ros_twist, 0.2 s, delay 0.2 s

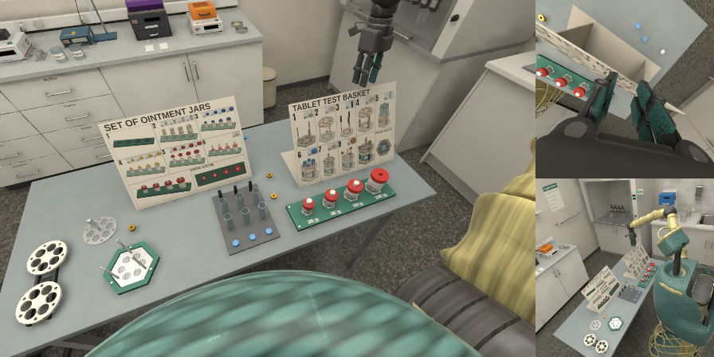R 725 -580 1192, -8 0 -100, 28 -96 -2, 34. Base. Head -20 51. Camera 122 -26 1602, 59 -21 -78, -34 -94 0

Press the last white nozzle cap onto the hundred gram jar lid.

twist: {linear: {x: 0.149, y: -0.097, z: -0.124}, angular: {x: -0.01, y: 0.06, z: -0.12}}
gripper: {position: 0.034}
cmd_vel: {linear: {x: 0.000, y: 0.000}, angular: {z: 0.00}}
head: {pan: 0.00, tilt: 0.00}
